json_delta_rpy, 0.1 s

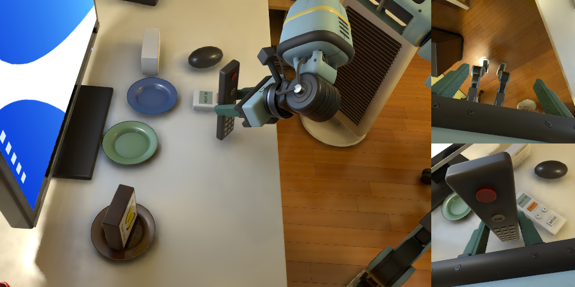R 343 -571 120, 12 -77 -63, -99 -17 1, 47. L 431 -34 287, 0 0 -100, 0 -100 0, 110. Camera 812 -190 764, -46 -40 -79, -73 68 9

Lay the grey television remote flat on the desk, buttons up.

{"right": {"position": {"x": 0.5, "y": -0.8, "z": 2.3}, "rotation": {"roll": 3.9, "pitch": 1.2, "yaw": 0.7}, "grip": 0.34}}
